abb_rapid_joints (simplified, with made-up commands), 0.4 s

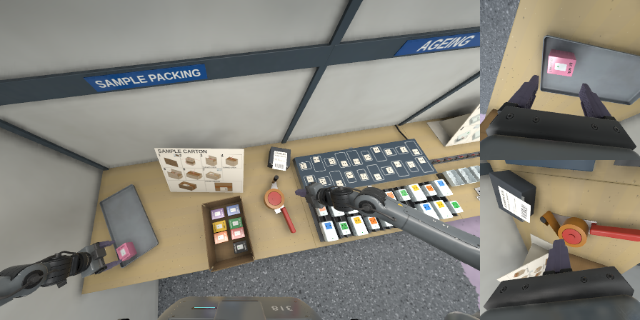R joints 37 75 -79 116 -28 -13 -6, 372 -276 983, 30 41 -86, -82 -34 -45, 0. L joints 60 104 -128 105 -17 1 29, 116 552 931, 10 -14 -99, 82 57 0, 80. Torso joints 624. Base. Head 0 67. Camera 218 0 1733, 39 0 -92, 0 -100 0
T_ROB_R: MoveAbsJ [36.7,75.3,-78.8,115.6,-27.7,-12.6,-5.9], v10, fine, tool0;
T_ROB_R: g_MoveTo 0.0;
T_ROB_L: MoveAbsJ [59.7,103.6,-128.3,105.3,-17.2,1.3,28.6], v10, fine, tool0;
T_ROB_L: g_MoveTo 79.9;
Set_torso [624.0];
Set_base [0.0,0.0,0.0];
Set_head [0.1,67.0];

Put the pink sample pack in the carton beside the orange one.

T_ROB_R: MoveAbsJ [36.8,75.4,-78.7,115.7,-27.9,-12.6,-5.8], v10, fine, tool0;
T_ROB_L: MoveAbsJ [49.7,96.4,-127.4,99.7,-6.8,2.9,34.4], v100, fine, tool0;
Set_torso [623.2];
Set_base [-0.1,-0.1,0.0];
